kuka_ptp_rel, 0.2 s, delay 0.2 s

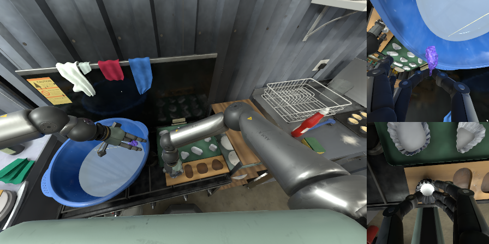R joints 75 -1 -118 91 -63 -15 -98, 374 48 767, 0 0 -100, 17 -99 0, 20, tips 0 -20 144, 23 22 146, 0 17 146, -23 22 146. L joints 99 77 -111 133 -51 -16 15, 471 254 996, 41 -28 -87, 57 82 1, 0, tips 0 16 145, 23 -77 145, 0 0 147, -23 -77 145. Torso joints 795. Base. Head -2 50. Camera 130 0 1518, 64 -2 -77, -3 -100 0

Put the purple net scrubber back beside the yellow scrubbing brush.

R: PTP_REL {A1 2.62, A2 1.62, A3 1.84, A4 3.89, A5 -2.19, A6 1.02, A7 1.96}
R: GRIP(52.1)
R: SET_thumb({thumb_x 0.0, thumb_y -7.0, thumb_z -0.3})
R: SET_index({index_x 0.0, index_y 5.6, index_z -0.1})
R: SET_middle({middle_x 0.0, middle_y 6.7, middle_z -0.1})
R: SET_ring({ring_x 0.0, ring_y 6.1, ring_z 0.7})
L: PTP_REL {A1 0.02, A2 0.01, A3 0.01, A4 0.13, A5 -0.04, A6 -0.09, A7 0.09}
